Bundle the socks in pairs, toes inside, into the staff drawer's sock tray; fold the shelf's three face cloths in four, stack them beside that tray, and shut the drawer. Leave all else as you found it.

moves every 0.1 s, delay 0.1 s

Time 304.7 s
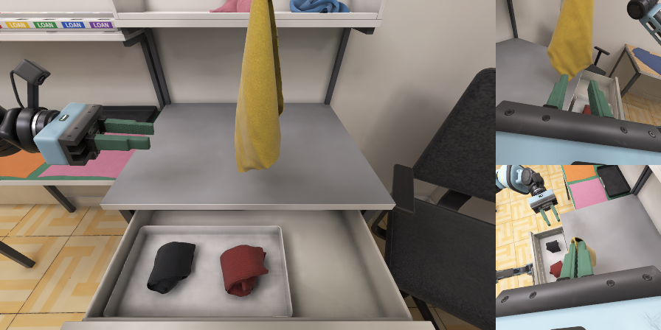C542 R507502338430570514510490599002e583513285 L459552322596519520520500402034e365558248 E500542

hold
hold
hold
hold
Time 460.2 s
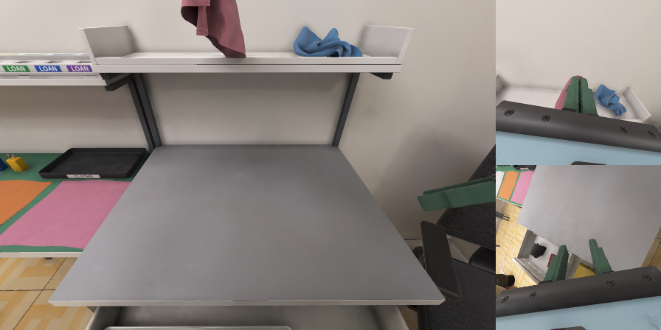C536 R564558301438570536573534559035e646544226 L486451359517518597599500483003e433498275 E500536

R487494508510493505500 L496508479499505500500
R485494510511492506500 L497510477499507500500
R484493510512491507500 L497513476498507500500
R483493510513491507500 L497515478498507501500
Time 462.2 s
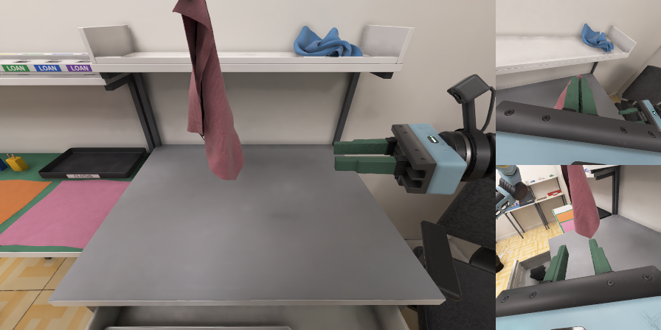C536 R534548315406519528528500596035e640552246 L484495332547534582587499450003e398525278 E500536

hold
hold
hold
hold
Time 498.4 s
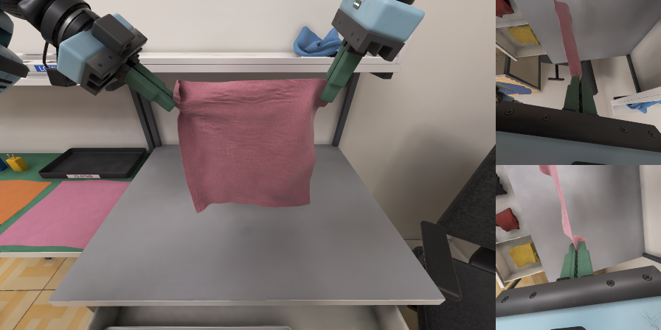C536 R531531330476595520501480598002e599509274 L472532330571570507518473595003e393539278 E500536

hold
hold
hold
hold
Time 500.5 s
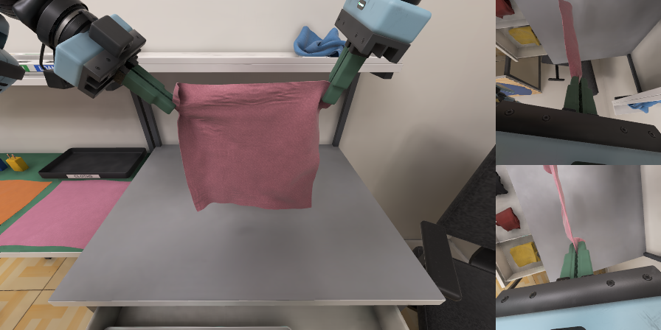C536 R532531328476595520501480598002e601509273 L472532327571570507518472594003e391540277 E500536

R506503475 L505505475503501500500
R507506476499500498500 L505506476503501500500
R506506477499499498500 L504508478502501500500
R506507480499499498500 L503509480502501500500
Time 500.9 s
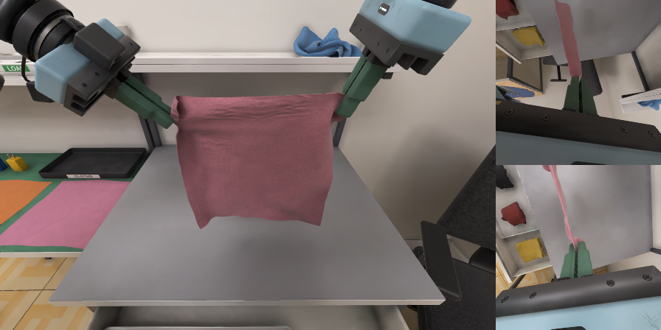C536 R534532318479596519501480598002e607511271 L474534317571570510519468593003e386542274 E500536

R505508484 L503510484503501500500
R504509488498500499500 L503511488503501500500
R503510492498500498500 L503512492503501500500
R502511496 L501513495
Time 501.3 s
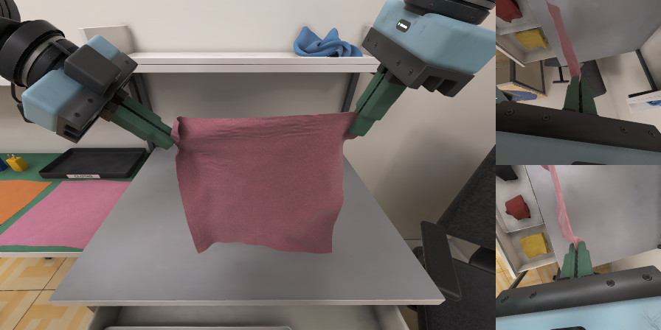C536 R537536311481596518500482598002e611513269 L476538310571570512520464591003e383545271 E500536

R501513499 L500515499501500500500
R501516502e504504499 L500517502
R501520505 L500521505
R501522506 L500522506
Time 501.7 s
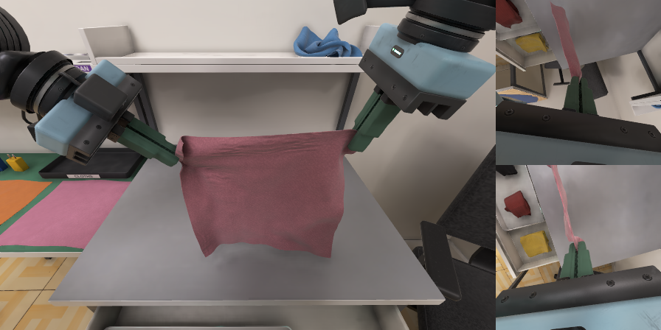C536 R537542310482597517499483599002e613515269 L476545309571569513521462590003e381549269 E500536

R500523507 L500523507
R500522508 L499522508
R500520510 L499520509500500501500
R500519511 L500517510500500502500
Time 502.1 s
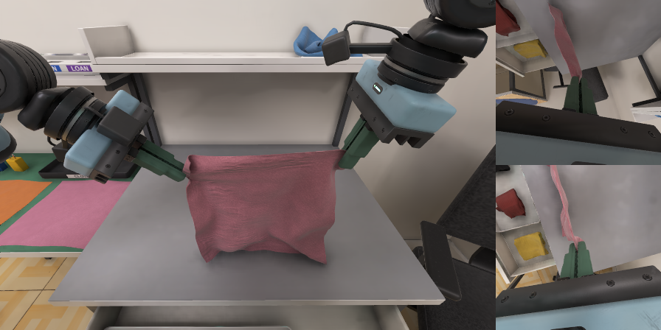C536 R537551313482597517499483599002e614519270 L476554312571569513521462590003e380554268 E500536

R500517512 L500516512
R500516514 L500516513500500502500
R500515515500500499500e497504504 L500516514
R500515516 L500515515501499502500
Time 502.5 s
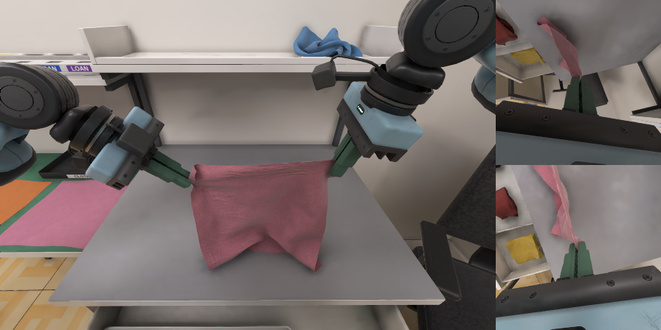C536 R537559318482597517499483599002e613524273 L476562317569571513522463590003e382557269 E500536

R500514517 L499515516
R500515517 L500515516500499502500
R500515517 L500515515
R500515516501500500500 L500514515501500501500
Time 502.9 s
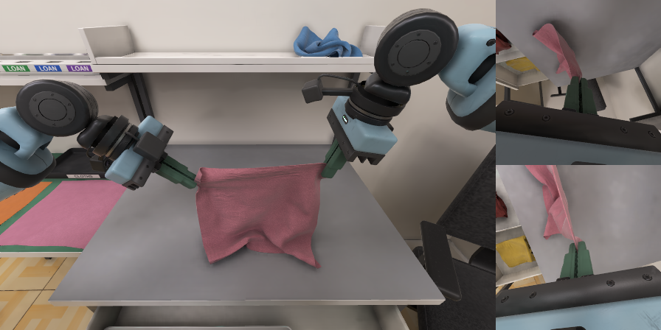C536 R537565325483597517499483599002e611526275 L476568324567573514522463590003e384559271 E500536

R501515515502500500500 L499514515502500501500
R501515516 L500515515
R500515516501500500500 L500515516501499502500
R500514517501500500500 L500514516501499502500
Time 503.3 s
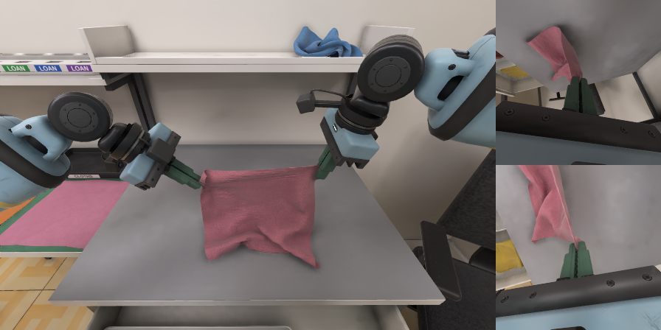C536 R537572332483597518499481598002e609530277 L476574330566574514523462590003e387562273 E500536

R500514517502500500500e494504505 L499513516
R500513517 L500513516502500501500
R500512518502500500500 L500512517
R500512518502500500500 L500511518502499502500
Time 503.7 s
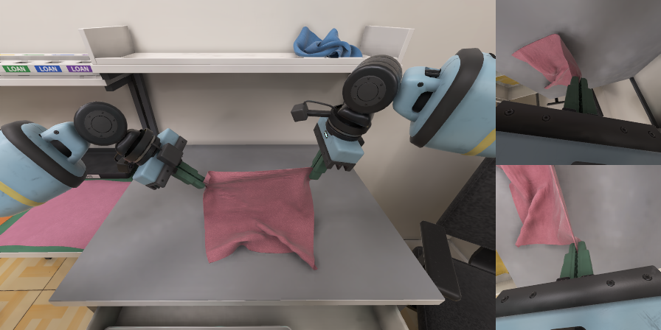C536 R537578339483596520499480598002e607532280 L476581337564575516523461589003e390564275 E500536

R501511519503500500500 L499511519502499502500
R501510519503500500500 L499510518503499501500e506498505
R500509518 L500509517503500501500e507499505
R500508516502500500500 L500507516
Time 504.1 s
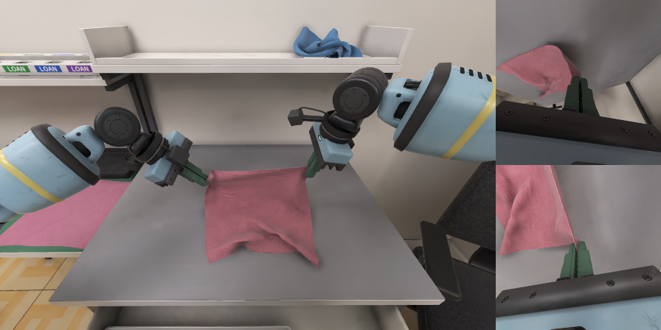C536 R537583347483596523499477597002e604536282 L476585345563576519523459588003e393564277 E500536

R500506513502500500500 L500506513501499501500
R500505510 L500504510501499501500
R500502505501500500500 L499502505
hold
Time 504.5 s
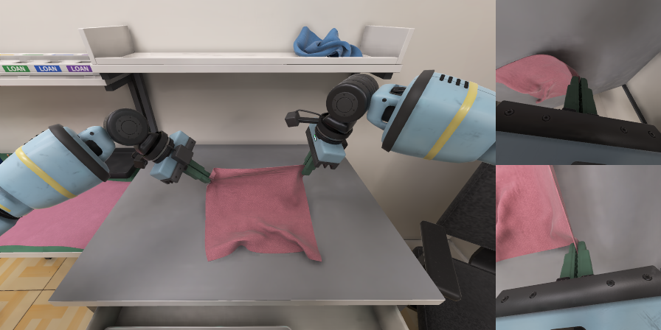C536 R537586353482595525499475597002e601537284 L476588351562576521523457587003e397564279 E500536

R500499500 L500500500501500500500
hold
hold
hold
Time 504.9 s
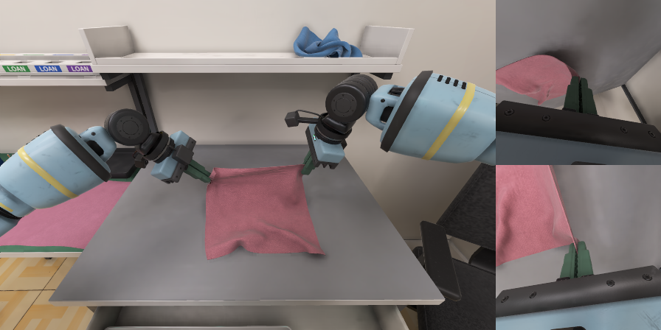C536 R537586354483595525499474597002e600538284 L476588351561576521523457587003e397565279 E500536

R500500496501500500500 L500500497
R500501493503500500500 L500500495501500499500
R501501489504500500500 L500500492503501498500
R501502487504500500500e515497491 L500501490504501498500
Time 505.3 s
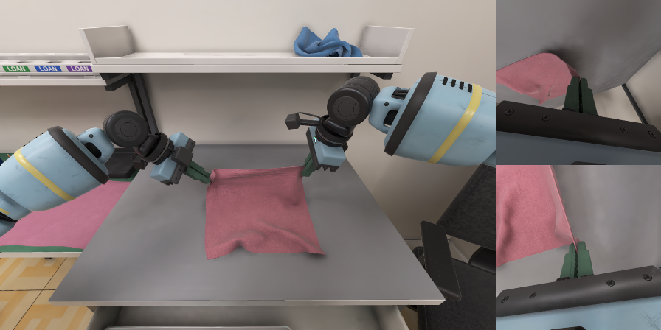C536 R537586352483594528499472596002e602538283 L476588350562575522523455586003e396565279 E500536

R500503485505500500500 L500502488504501497500
R500504484505500500500 L501503486503501497500
R501504483505500500500 L501503486504501498500
R501505483505500500500 L501503486504501499500
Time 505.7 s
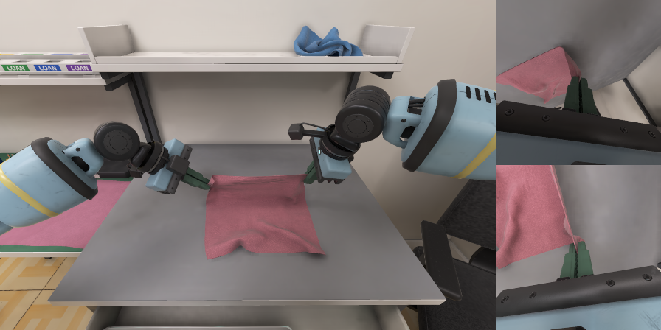C536 R537587345482592535499465594002e608537280 L476589344565571525523450583003e391568275 E500536

R500506484505499500500 L501505486504500499500
R501507484505499500500 L500506486504499500500
R501509484504500500500 L501508485504500501500e489500490
R501510484504500500500 L501508485504500501500
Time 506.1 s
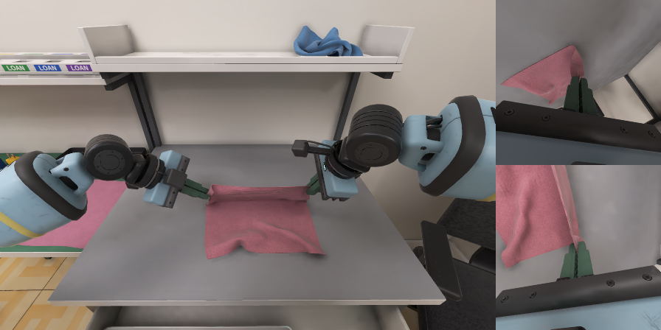C536 R538590338482589542499458591002e614538276 L476591338565569530522444580003e386570270 E500536

R501510485505500500500 L500509486504500501500
R500510485505500500500 L500510486503500501500
R500509485504500500500 L501509486503499502500
R501509485504500500500e507501494 L501508485504499502500
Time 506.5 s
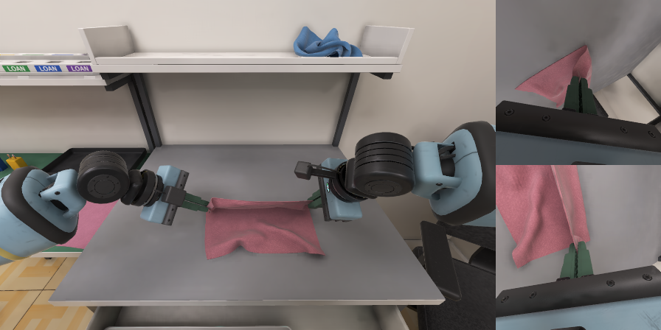C536 R538594331482586548499451587002e618540273 L477595332564569534523441577003e382571266 E500536

R501509485504500500500e508504494 L501508485504499501500
R500509485504500500500e507507495 L500508485503500501500
R500510484504500500500e504507496 L500508485503500501500
R500509485504500500500e505505496 L500506486504499501500
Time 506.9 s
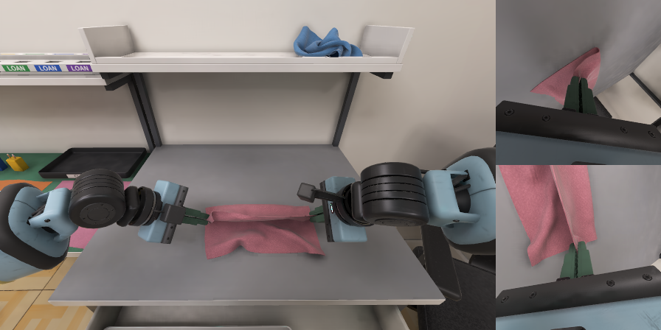C536 R538598324482583553499446584002e621543271 L477599326562568538524437574003e379573263 E500536

R500509484504500500500e505506496 L501507485503499501500
R501508484503500500500 L501507484503500501500
R500506485503500500500 L500503486
R500506486503500500500 L500504487502500500500
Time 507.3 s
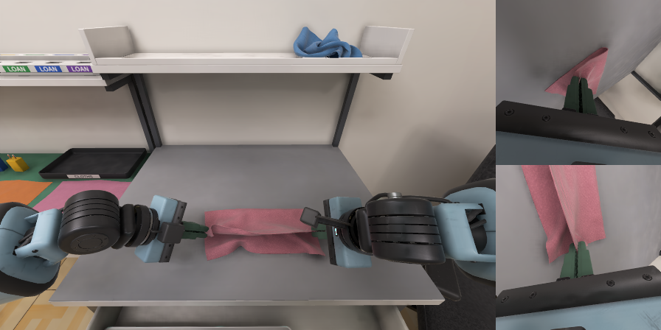C536 R538602318482580557499442581002e623545269 L477602319561567542524434571003e377574259 E500536

R500504489 L501502490502500500500
R500503492501500500500 L501502492
R500502495 L500501496501500500500
hold
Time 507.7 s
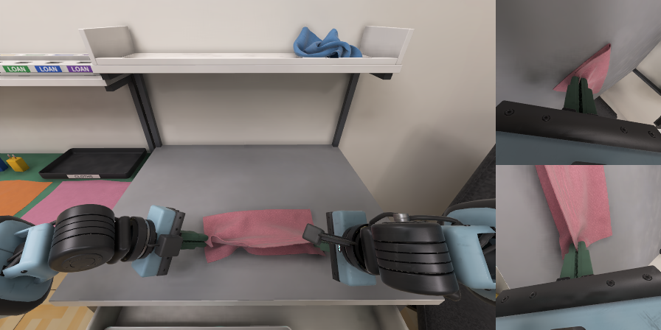C536 R538603313482578559499440580002e624547268 L478603315561566543524432570003e375575257 E500536

hold
hold
hold
R500500500500500500510 L500500500500500500510
R500500500500500499514 L500500500499500500512
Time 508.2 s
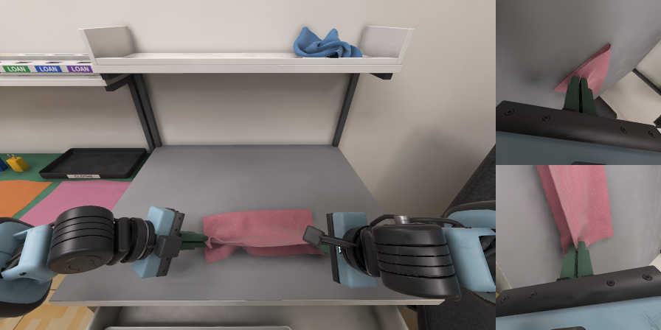C536 R538603313482579559499440580003e624548268 L477603315561566544524432569003e375575256 E500536

R500499500 L499500500
hold
hold
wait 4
R504498497 L496499499
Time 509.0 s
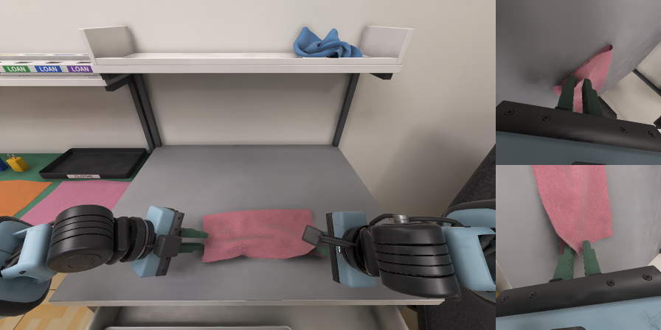C536 R538603313482579559499440580016e624547269 L477603315561566543524433570015e375575256 E500536

R508495494 L491496498
R511492493500501501500 L486493496
R512489492499502501500 L483491495501500500500
R512486493496505502500 L482488494501502502500
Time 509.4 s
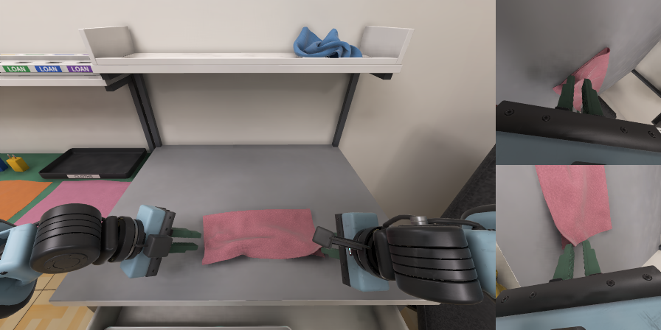C536 R542601311482579559500440580016e627547265 L473601314561566543524432570015e373573254 E500536

R511484494492508503500 L481486494501504504500
R509483495490509504500 L482483494501505505500
R507482495490509504500e504485495 L483482495501505505500
R506482496490509504500 L485482496501504505500e491483493
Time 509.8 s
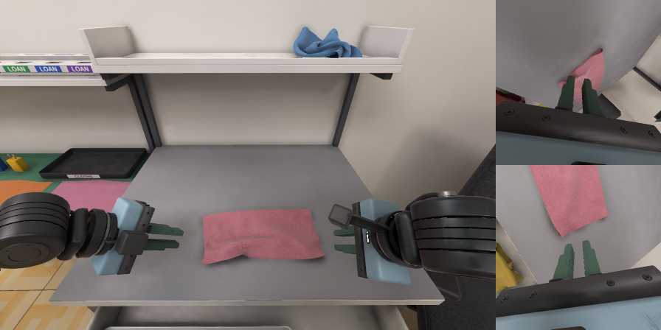C536 R546594308485584552512450586016e630543262 L465594311559569541532433567015e367567248 E500536

R504483497491508504500 L487482496501504505500
R502485498493506503500 L490484497501503504500
R501489499495505502500 L494489498501503502500
R500494499 L497494499
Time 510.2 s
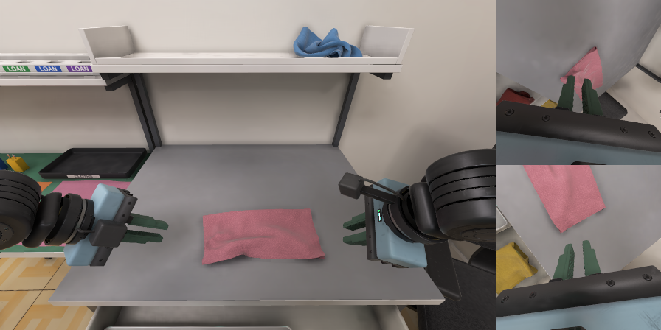C536 R548587307486589543524461589016e630538260 L460587310557572540539434564015e365561246 E500536

hold
hold
hold
R496500501499502500500 L497498499502501502500
R491499502498504501500 L493495499504503503500
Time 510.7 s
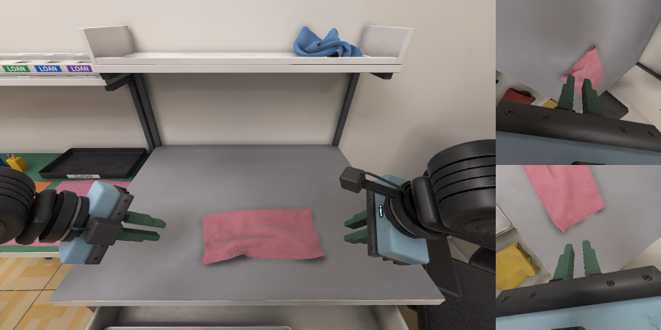C536 R548586307486590542525462589016e630537260 L459586310558572539540434563015e364560246 E500536

R485498503497506502500 L489492498507505504500
R482498504496507502500 L487490497508507506500
R479498504496509502500 L486488496510508507500
R477498505495510502500 L485487497511508507500
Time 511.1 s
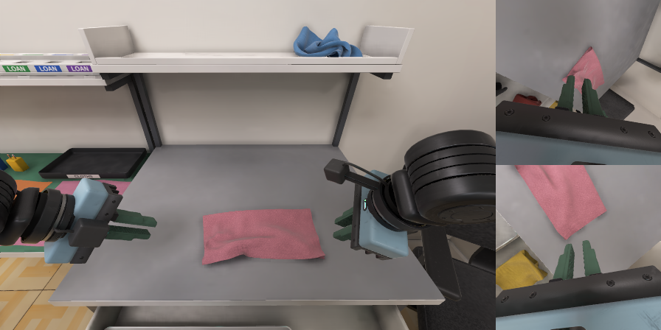C536 R542585308487591539533467588016e624535266 L455583309556572542549431554015e362558242 E500536

R475499505495510503500e476493520 L485487497511509507500
R475499505495509503500e476493518 L486488497511509507500
R476499505495509503500 L487489497511509507500
R476499505495510503500 L487489497511509508500
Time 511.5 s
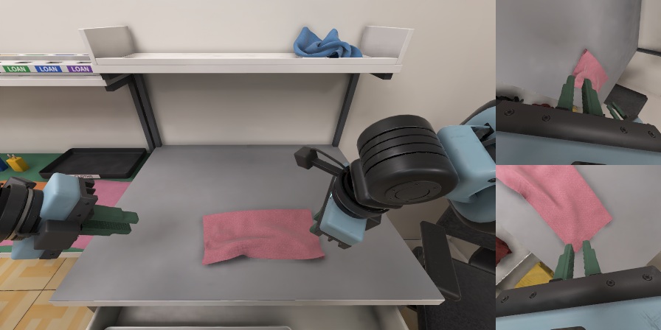C536 R532585310489593534547475585016e614533275 L449577307554570547562430535015e360555235 E500536

R475500505495510503500 L488489498511508508500
R474500505495510502500 L489490498511508507500
R474501505495510502500 L490490499510509507500
R474501505495511501505 L490490499510509506500
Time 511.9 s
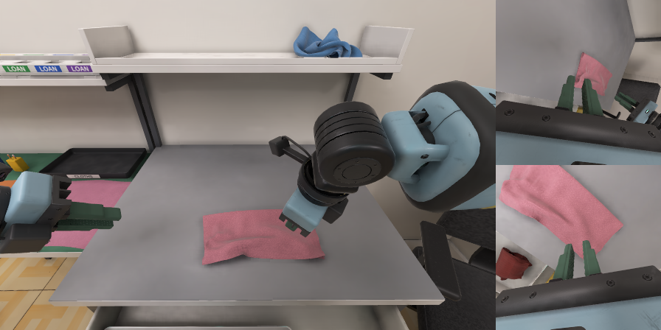C536 R521584312491596528560483578016e603532282 L444573306552568552573433515015e357552229 E500536

R473502505494512501500e469496512 L491491499510509506500
R471503506493513500508 L491492498509508506500
R470505506493514499500 L492491498509508505500
R470506505493515499504 L492492499509509505500
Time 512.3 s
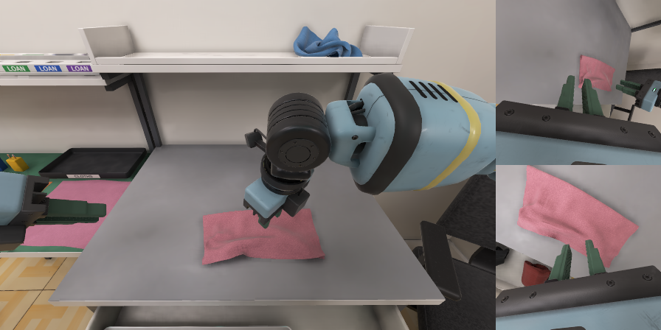C536 R509585314494598520573490567025e589531288 L440568306552565555580440496015e356549223 E500536

R470507505493514499500 L493493499509509505500
R471508505493514499503 L494492499509508505500
R472509504493514499500 L494492499509508506500
R475509504494514500503 L494493499509509506500
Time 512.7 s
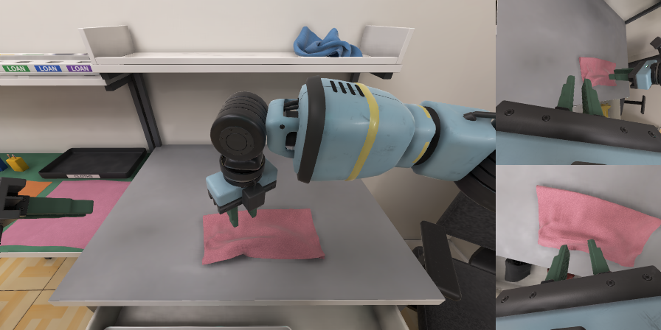C536 R496588316500599510586495551032e572533291 L436565305554562557583448478015e356547218 E500536

R478508503494513500500e472505501 L495493499510509505500
R482508502495512499500e474503500 L496493500510508505504
R484508502497509499500 L497493500510508506500
R486509502499506499500 L497493500511509507504
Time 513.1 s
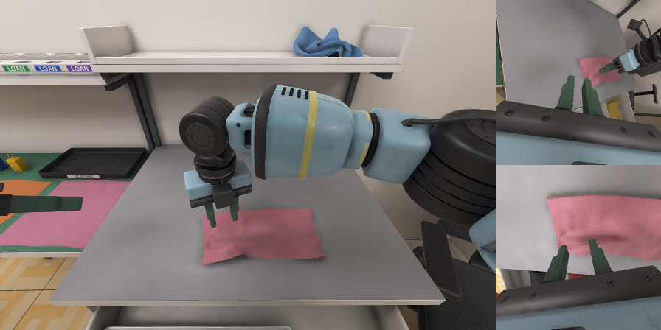C536 R487592317502600501594498533035e559536292 L434562305556558558583460460018e355546214 E500536

R488510502500505499500 L497493500511509507500
R488510502501504499500 L497494500511508507504
R489510502501504499500 L497494500512508507500
R491511502501504499500 L497494500512509507500
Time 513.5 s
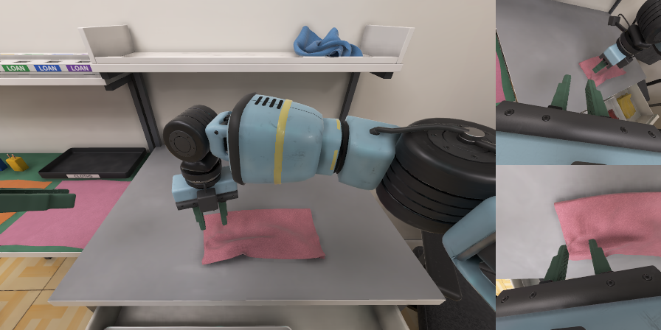C536 R481596318504600500597496525035e552538291 L433559305558555561580476445026e355545211 E500536

R493511501500504499500 L498494500510508507500
R495509500500503499500 L499495500509507506504
R497507500500502499500 L499496500507506504500
R498506500500502499500 L499497500505504503500
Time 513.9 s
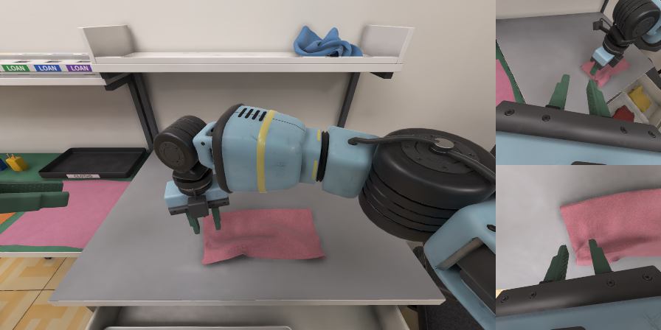C536 R478600318506600500598495520035e547541291 L432556304560551562574494433030e355544209 E500536

R499504500 L500498500503502502500
hold
hold
hold
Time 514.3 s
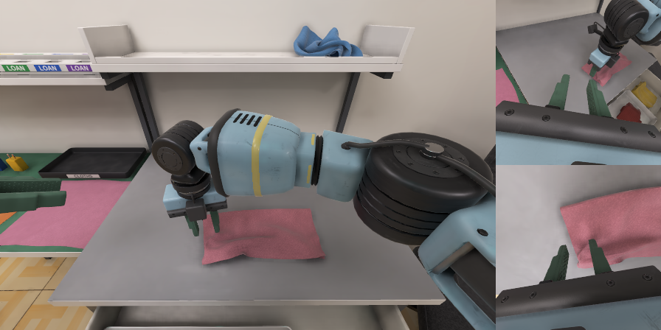C536 R477602319507600500598494518035e546542291 L432555304560550562572500430030e355544208 E500536

R499502500
R498505501501500501500
R498506501
R498506501
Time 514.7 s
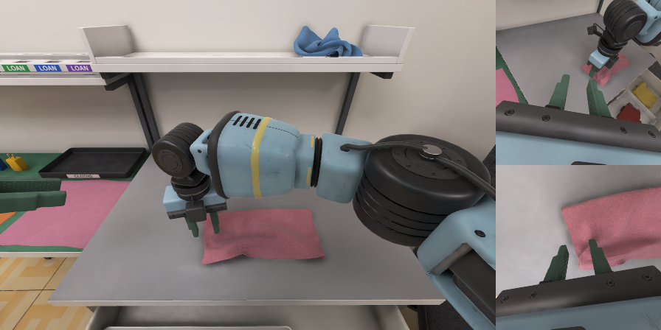C536 R477603319506600500598494518035e546542291 L432555304560550562572500430030e355544208 E500536

hold
hold
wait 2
R500502500
R500505500
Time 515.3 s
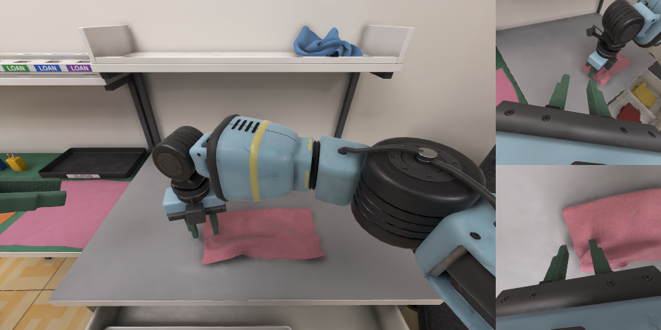C536 R476604319506600500598494518035e545543291 L432555304560550562572500430030e355544208 E500536

R500506500
R500505500
R500505500
R500506500
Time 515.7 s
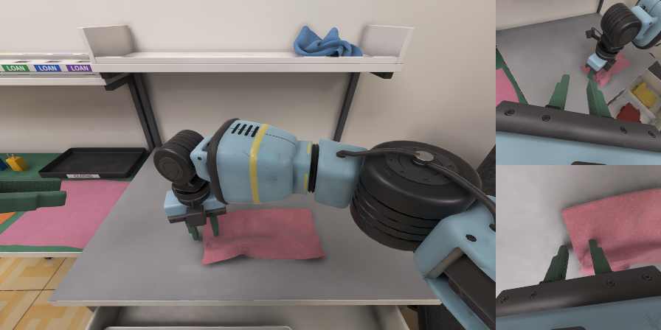C536 R476606319506600500598494518035e545544291 L432555304560550562572500430030e355544208 E500536

R500506500
R500505500e498500500
R500500500
hold
